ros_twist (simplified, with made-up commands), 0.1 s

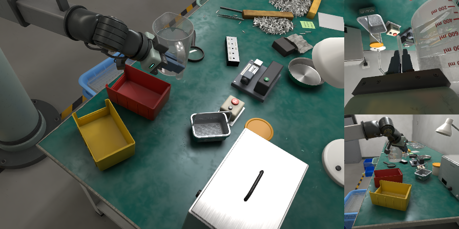R 384 -860 222, 68 -39 -62, 53 84 5, 10. Camera -47 -1211 777, 44 36 -82, 70 -71 6

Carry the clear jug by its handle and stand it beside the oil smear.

twist: {linear: {x: 0.146, y: 0.108, z: -0.112}, angular: {x: 0.00, y: 0.02, z: 0.15}}
gripper: {position: 0.000}
